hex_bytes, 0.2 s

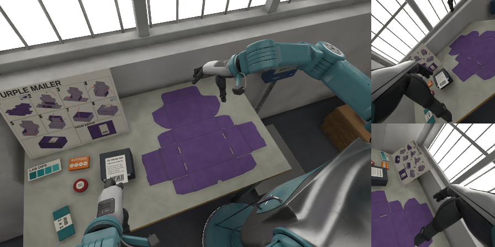R 103 540 465, -4 100 1, -78 -4 62, 96, tips 15 -12 123, 21 106 124, 4 106 125. L -133 576 97, 1 100 4, 33 3 -94, 96, tips 15 12 123, 21 -106 124, 4 -106 125. Base. Camera 881, 4 85 52, 100 -5 0

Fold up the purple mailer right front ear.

6B87609917B881A64F0008008008008008008008008008009356B19828398249C8000800800800800800800800800800800800800
